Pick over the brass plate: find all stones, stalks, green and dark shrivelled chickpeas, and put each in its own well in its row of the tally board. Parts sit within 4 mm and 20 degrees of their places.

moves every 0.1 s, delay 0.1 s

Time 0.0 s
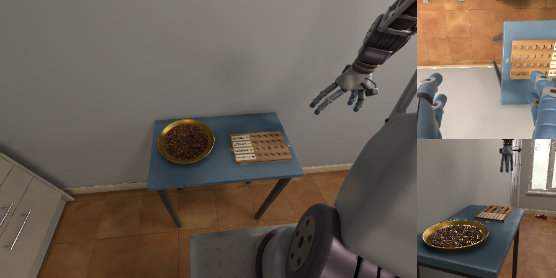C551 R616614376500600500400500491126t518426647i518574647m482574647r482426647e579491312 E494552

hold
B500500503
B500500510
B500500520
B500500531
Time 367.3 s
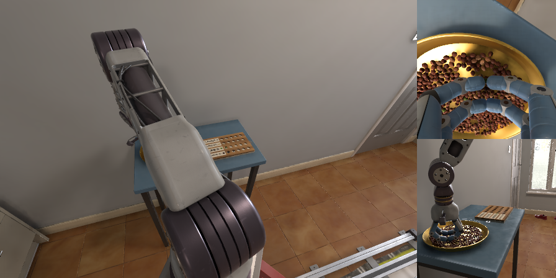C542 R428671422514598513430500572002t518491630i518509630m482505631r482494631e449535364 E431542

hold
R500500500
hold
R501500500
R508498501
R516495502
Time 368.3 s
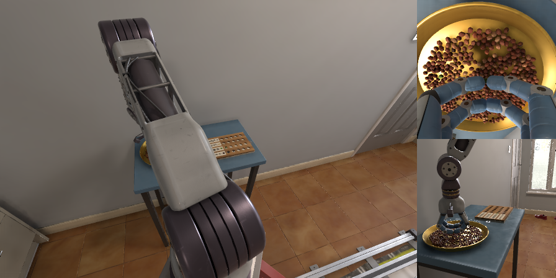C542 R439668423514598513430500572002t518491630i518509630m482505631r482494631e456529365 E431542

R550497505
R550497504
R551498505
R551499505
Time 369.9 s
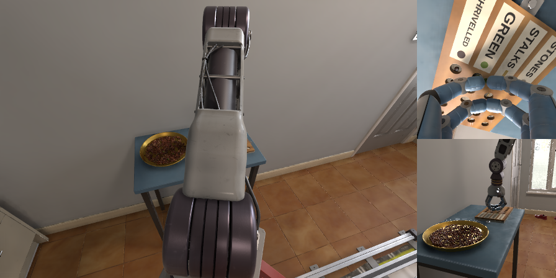C542 R527669430513598513430500572002t518491630i518509630m482505631r482494631e512526374 E431542

R516508502
R508506501
hold
hold
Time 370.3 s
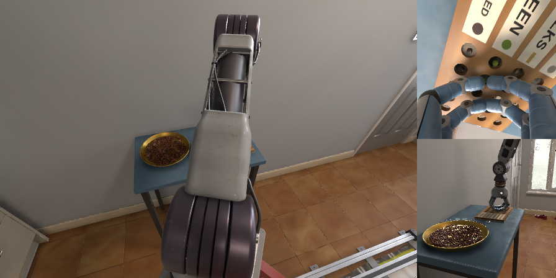C542 R535673431513598513430500572002t518491630i518509630m482505631r482494631e518529375 E431542

R500500500
hold
Rt500502499i500496498m500494497r500506497
Rt500501500i500499499m500498499r500502499
Rt500499500i500501500m500501500r500499500
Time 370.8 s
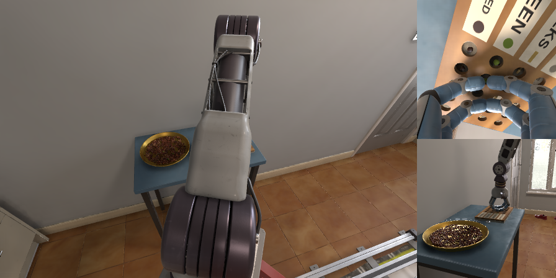C542 R535673431514598513430500572002t518491630i518509630m482505631r482494631e518530375 E431542

hold
Rt500498500i500501500
Rt500497500i500503500m500504499r500496499
Rt500498500i500502500m500505499
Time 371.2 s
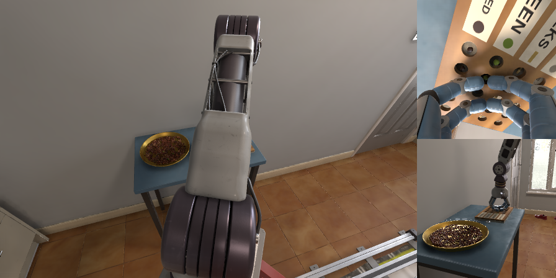C542 R535673431514598513430500572005t518489630i518510630m482507632r482492632e518530375 E431542

Rt500500501
hold
hold
R495496499
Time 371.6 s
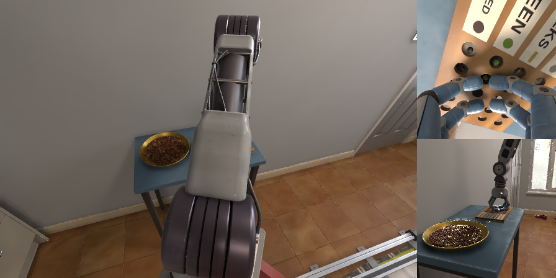C542 R535673431514598514430500572007t518488631i518511630m482511631r482489631e518530375 E431542

R489493498500499500500
R480491495500497500500
R470491493500496500500
R461491491500495500500
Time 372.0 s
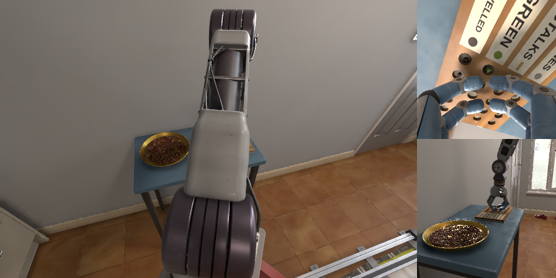C542 R529670430513598514428500570007t518489631i518511630m482512631r482489631e515527374 E431542

R455493490500495500500
R453495489500496500500
R452496488500496500500
R452498488500496500500
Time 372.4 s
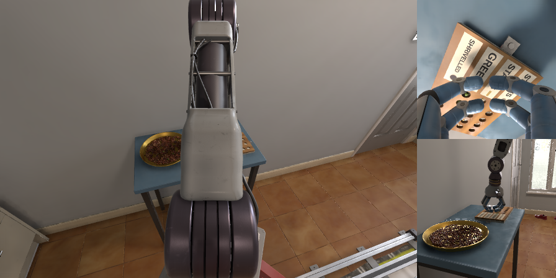C542 R512667426513598515424500565007t518489631i518511630m482512631r482489631e503521372 E431542

R452499489500496500500
R452500488500495500500
R452500488500495500500
R452501488500496501500
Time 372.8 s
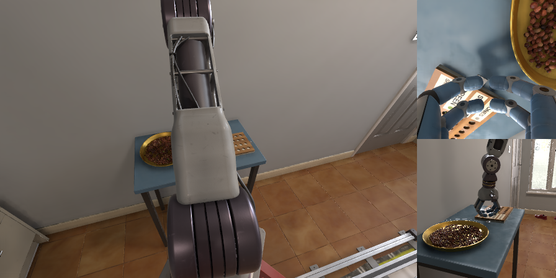C542 R488666420512598516420500559007t518489631i518511630m482512631r482489631e488519370 E431542

R452503488500496501500
R452504488500496500500
R453505489499496500500
R458505490499496500500
